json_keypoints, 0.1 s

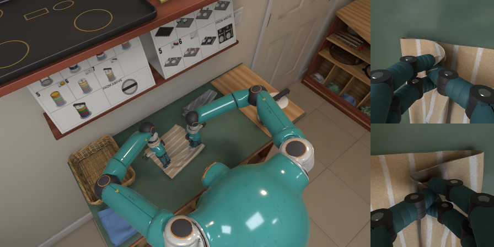R 441 -82 22, 0 0 -100, -98 -18 0, 0, tips 0 -4 145, 12 4 148, -12 -6 143. L 411 105 55, -36 -7 -93, 91 17 -37, 0, tips 0 3 146, 12 -5 147, -12 2 145. Base. Camera -78 271 1148, 48 -29 -83, -55 -84 -3
{"right": {"points": [441.0, -82.3, 142.3, 450.8, -80.6, 22.3, 431.1, -84.2, 22.3], "thumb": [0.0, -4.1, 145.0], "index": [11.5, 4.3, 147.8], "middle": [-11.5, -6.4, 143.0]}, "left": {"points": [454.4, 113.4, 166.4, 420.2, 106.3, 51.1, 402.0, 102.9, 58.5], "thumb": [0.0, 2.9, 145.6], "index": [11.5, -5.1, 146.7], "middle": [-11.5, 1.6, 145.0]}, "base": [0.0, 0.0, 0.000]}

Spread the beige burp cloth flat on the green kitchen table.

{"right": {"points": [435.3, -85.0, 159.2, 445.1, -83.4, 39.2, 425.4, -86.9, 39.3], "thumb": [0.0, 25.0, 124.5], "index": [11.5, -23.5, 131.1], "middle": [-11.5, -22.1, 132.3]}, "left": {"points": [430.6, 109.0, 177.7, 407.3, 103.9, 59.7, 388.4, 100.4, 65.3], "thumb": [0.0, -27.4, 124.3], "index": [11.5, 19.8, 132.1], "middle": [-11.5, 22.3, 132.6]}, "base": [0.1, 0.2, 0.000]}
